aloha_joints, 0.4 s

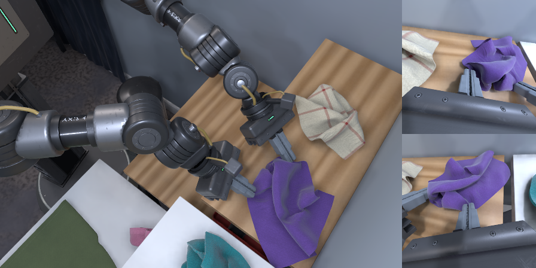R joints 100 -5 -108 37 -49 -6 -53, 833 -32 1157, 70 11 -70, 15 -99 0, 2. L joints 99 0 -125 33 -25 11 -56, 883 80 1157, 74 -29 -61, -37 -93 0, 2. Torso joints 824. Base. Camera 857 -269 1842, -23 41 -88, 90 44 -3
[1.719, 0.004, -2.175, 0.578, -0.437, 0.196, -0.983, 0.02, 1.738, -0.091, -1.877, 0.638, -0.862, -0.106, -0.924, 0.02, 0.824, 0.000, 0.000, 0.000]

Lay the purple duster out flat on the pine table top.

[1.775, 0.058, -2.152, 0.705, -0.462, 0.145, -0.970, 0.03, 1.772, -0.081, -1.861, 0.667, -0.893, -0.108, -0.912, 0.03, 0.824, 0.000, 0.000, 0.000]
